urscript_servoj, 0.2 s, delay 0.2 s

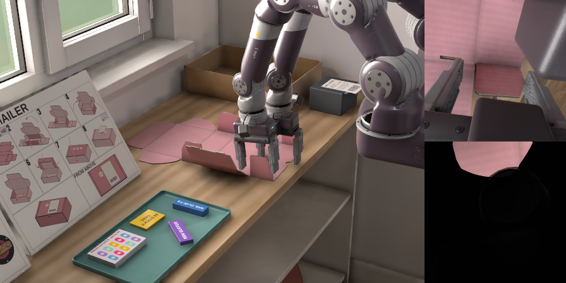R joints -27 41 34 90 4 17 -66, 384 -22 16, -3 0 -100, 100 -1 -3, 93. L joints -15 35 38 87 4 25 -79, 395 90 38, -11 0 -99, -99 2 11, 80. Torso joints 699. Base. Camera -238 1553 877, 42 -80 -44, -89 -45 -2
servoj([-0.4626, 0.7144, 0.5903, 1.5694, 0.0652, 0.2954, -1.1568]) # right
rq_move(3) # right
servoj([-0.2674, 0.6163, 0.6688, 1.5233, 0.0645, 0.4447, -1.3790]) # left
rq_move(38) # left
set_torso([0.699])
set_base([0.000, 0.000, 0.0000])

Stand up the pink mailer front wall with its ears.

servoj([-0.4542, 0.7515, 0.5826, 1.5373, 0.1054, 0.3326, -1.2060]) # right
rq_move(1) # right
servoj([-0.2341, 0.7620, 0.5321, 1.3475, 0.0860, 0.7812, -1.4218]) # left
set_torso([0.698])
set_base([0.000, 0.000, 0.0001])
